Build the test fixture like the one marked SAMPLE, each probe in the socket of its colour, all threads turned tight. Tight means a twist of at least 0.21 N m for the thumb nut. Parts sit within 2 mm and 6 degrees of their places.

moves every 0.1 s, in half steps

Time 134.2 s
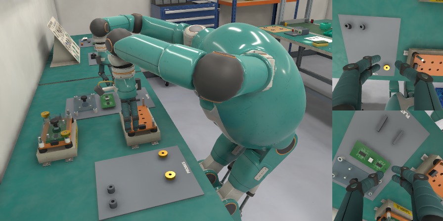C527 R435607524505600501580496441017t500482646i512517646m488517647e460557591 L467598422499600499473501596032t500525646i512477647m488476647e522546370

R474506541502522500500
R476510535502524500500e513494517
R479516531502524500500
R481526529500518500500
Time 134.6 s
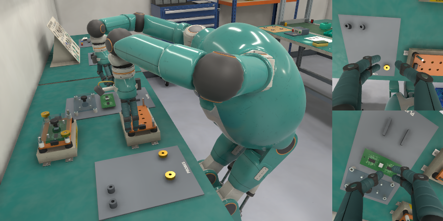C527 R430610532506600501569497428018t500482645i512517646m488517647e463557596 L467598422499600499473501596032t500525646i512477647m488476647e522546370

R481540529500510500500
R485550523
R491552512500502500500
R498536504
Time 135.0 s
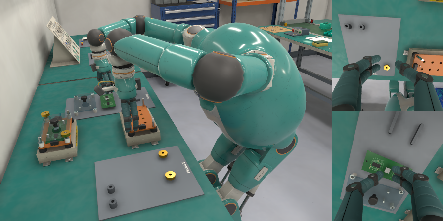C527 R427620536506600501566496425018t500482646i512517646m488517647e464561598 L467598422499600499473501596032t500525646i512477647m488476647e522546370

hold
R500500500
hold
R500502500
R500514498
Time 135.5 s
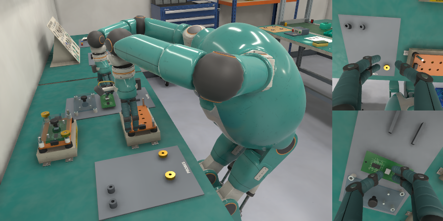C527 R427621536506600501567497425018t500482645i512517646m488517647e464561598 L467598422499600498473501596032t500525646i512477647m488476647e522546370

R500532498502498498500
R500536498
R500530500t500503500i500498500m500498500
R500518500t500505500i500495500m500495500
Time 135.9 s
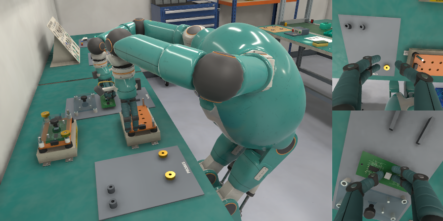C527 R427628536507600502567497426016t500483645i512516647m488516647e463564598 L467598422499600499473501596032t500525646i512477647m488476647e522546370

R500508500t500505500
Rt500505500i500495500m500495500
Rt500505500i500495500m500500499
Rt500500501i500495500
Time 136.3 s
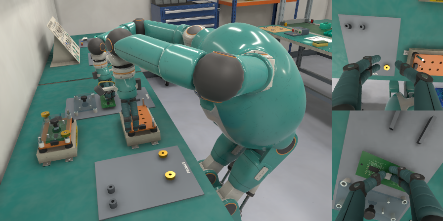C527 R427628536506600502567497426007t500488646i512510647m488514647e463564598 L468598422499600499473501596032t500525646i512477647m488476647e522546370

Rt500499500i500495500
Ri500495500
Rt500503499i500499499m500498500
Rt500506498i500499498m500497499
Ri500500499
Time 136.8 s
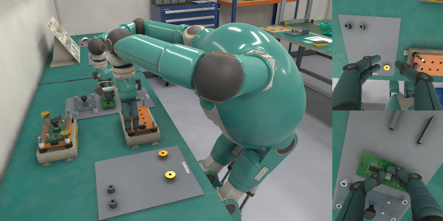C527 R427628536506600502567497426004t500490645i512506645m488515646e463564598 L468598422499600498473501596032t500525646i512477647m488476647e522546370

Rt500504499
Rm500496499
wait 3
R502500498
R502490498
R500478500
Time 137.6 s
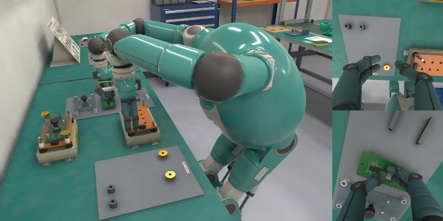C527 R427627535507600502567497426003t500490645i512506645m488515646e463564598 L467598422499600499473501596032t500525646i512477647m488476647e522546370

R500454500
R500428500e504470502
R500410500e506462498
R500400498e502462492
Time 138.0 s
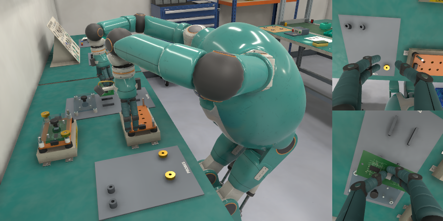C527 R427611535507600502567497426003t500490645i512506645m488515646e464558597 L467598422499600498473501596032t500525646i512477647m488476647e522545370

R507404488500500500500
R517412475
R534446452
R551480428
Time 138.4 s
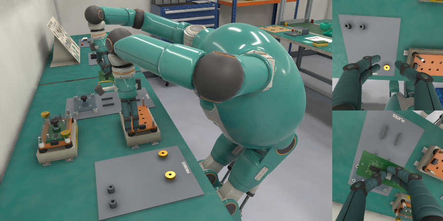C527 R432595528506600502567497426003t500490645i512506645m488515646e463553593 L468597422499600498473501596032t500525646i512477647m488476647e522546370

R558500417
R558500413t500502499e474492447
R558500415e475488445
R560500415
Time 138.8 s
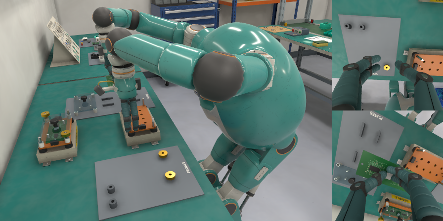C527 R445595509506600502567498426004t500490645i512506645m488515646e457551582 L467597422499600498473501596032t500525646i512477647m488476647e522545370

R560500415
R558500415
R560500415498500500500
R558500417e488488418
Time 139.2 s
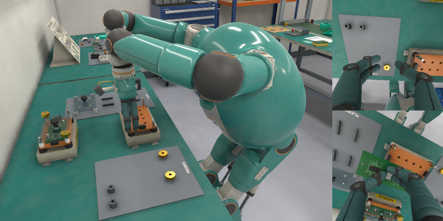C527 R458595491506600502567498426004t500490645i512506645m488515646e452551566 L467598422499600498473501596032t500525646i512477647m488476647e522545370

R558504417
R556510421
R539540442
R519576471
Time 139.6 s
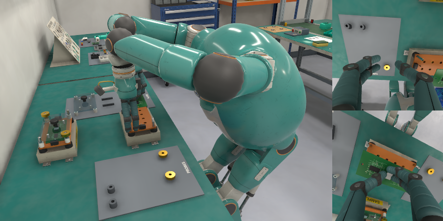C527 R468602476506600502567498426004t500490645i512506645m488515646e450551549 L468598422499600499473501596032t500525646i512477647m488476647e522546370

R506584492
R502570498e494532502
R500542500
R500514500
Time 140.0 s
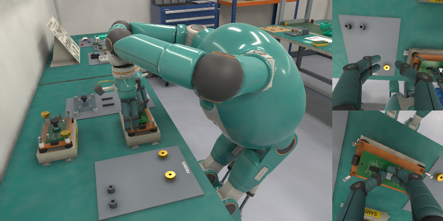C527 R469614476506600502567497426004t500490645i512506645m488515646e449558548 L467598422499600499473501596032t500525646i512477647m488476647e522546370

hold
hold
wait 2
R500502500498500500500
R500504502496498502500
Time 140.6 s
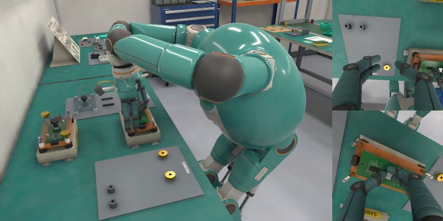C527 R469614476506600500567497426004t500490645i512506645m488515646e449558548 L467598422499600499473501596032t500525646i512477647m488476647e522546370

R498504502
R498504500498498502500
R500508500498498500500
R500510500
